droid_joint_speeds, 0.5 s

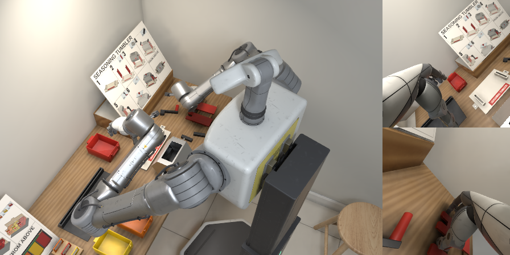R joints 45 46 -88 85 39 -88 135, 557 -387 15, -20 -7 -98, 29 -96 1, 44, tips 12 10 134, 15 92 135, 7 47 80, -11 44 71. L joints 39 37 -60 135 17 -104 80, 514 95 283, 0 0 -100, -100 0 0, 104, tips 9 10 133, 25 -112 135, 6 -113 135, -11 -113 131. Torso joints 888. Base. Camera -232 614 1499, 38 -47 -80, -78 -63 0

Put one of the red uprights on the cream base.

[0.01, 0.03, 0.02, 0.05, 0.00, -0.04, 0.00, 0.65, 0.002, 0.010, 0.000, 0.000, -0.012, -0.001, 0.000, 0.000, 0.000, 0.000, 0.000, 0.000, 0.00, 0.00, 0.00, 0.01, 0.00, 0.00, 0.00, 0.00, 0.000, 0.000, 0.000, 0.000, 0.000, 0.000, 0.000, 0.000, 0.000, 0.000, 0.000, 0.000, 0.000, 0.000, 0.000, 0.000]
